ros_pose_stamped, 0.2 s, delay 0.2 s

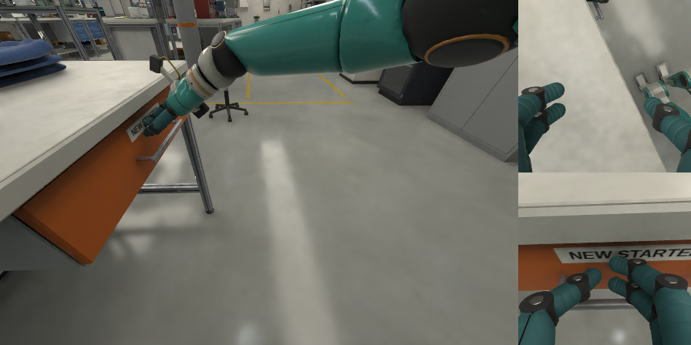R 560 239 726, -3 81 -59, 100 4 1, 6, tips 0 -12 146, 12 12 148, -12 11 147. L 364 268 981, 9 0 -100, -47 -88 -4, 79, tips 0 49 145, 12 -47 146, -12 -48 147. Base. Head 0 40. Camera 180 0 917, 77 0 -64, 0 -100 0
right_pose: {position: {x: 0.5598, y: 0.2393, z: 0.7263}, orientation: {x: -0.614, y: -0.646, z: -0.318, w: 0.325}}
right_gripper: {position: 0.0062}
right_thumb: {thumb_x: 0.0000, thumb_y: -0.0118, thumb_z: 0.1456}
right_index: {index_x: 0.0115, index_y: 0.0124, index_z: 0.1476}
right_middle: {middle_x: -0.0115, middle_y: 0.0106, middle_z: 0.1469}
left_pose: {position: {x: 0.3637, y: 0.2676, z: 0.9813}, orientation: {x: -0.969, y: 0.244, z: -0.042, w: 0.009}}
left_gripper: {position: 0.0793}
left_thumb: {thumb_x: 0.0000, thumb_y: 0.0487, thumb_z: 0.1454}
left_index: {index_x: 0.0115, index_y: -0.0475, index_z: 0.1464}
left_middle: {middle_x: -0.0115, middle_y: -0.0479, middle_z: 0.1467}
base: {forward: 0.0000, left: 0.0000, turn_left: 0.000}
head: {pan: 0.001, tilt: 0.699}

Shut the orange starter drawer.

right_pose: {position: {x: 0.5588, y: 0.2110, z: 0.7329}, orientation: {x: -0.614, y: -0.646, z: -0.318, w: 0.324}}
right_gripper: {position: 0.0160}
right_thumb: {thumb_x: 0.0000, thumb_y: -0.0171, thumb_z: 0.1458}
right_index: {index_x: 0.0115, index_y: 0.0163, index_z: 0.1471}
right_middle: {middle_x: -0.0115, middle_y: 0.0159, middle_z: 0.1469}
left_pose: {position: {x: 0.3637, y: 0.2675, z: 0.9814}, orientation: {x: -0.969, y: 0.244, z: -0.043, w: 0.009}}
left_gripper: {position: 0.0802}
left_thumb: {thumb_x: 0.0000, thumb_y: 0.0489, thumb_z: 0.1454}
left_index: {index_x: 0.0115, index_y: -0.0473, index_z: 0.1464}
left_middle: {middle_x: -0.0115, middle_y: -0.0483, middle_z: 0.1467}
base: {forward: 0.0000, left: -0.0002, turn_left: 0.000}
